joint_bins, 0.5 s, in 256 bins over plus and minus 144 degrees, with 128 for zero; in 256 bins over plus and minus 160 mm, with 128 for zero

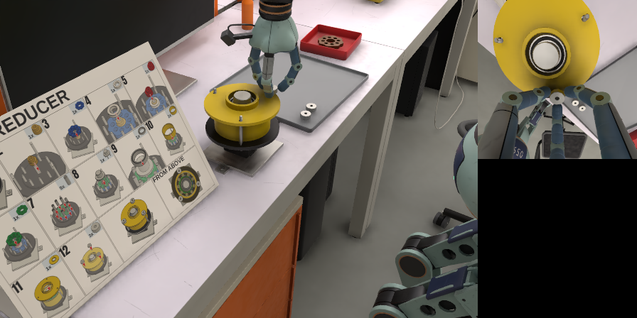R joints -15 23 111 -4 37 91, 423 120 141, 1 0 -100, 29 -96 0, 26, tips 0 -21 146, 18 11 146, -18 10 146. Torso joints 253. Base. Camera -3 918 657, 42 -67 -61, -85 -53 0

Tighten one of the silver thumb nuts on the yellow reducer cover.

128 128 128 128 128 73 50 128 127 128 128 128 128 128 129 128 128 128 128 128
